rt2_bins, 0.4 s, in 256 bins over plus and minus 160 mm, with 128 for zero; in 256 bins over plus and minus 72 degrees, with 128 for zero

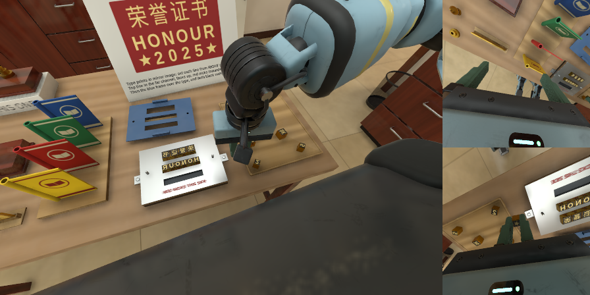R 383 -135 72, 1 0 -100, 24 97 0, 15. L 450 350 233, 0 0 -100, 20 -98 0, 110. Base. Head -20 58. Camera 201 -24 425, 49 -18 -85, -35 -94 0

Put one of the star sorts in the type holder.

0 128 171 127 129 129 59 231 128 128 128 128 128 128 0 128 128 128 128 128
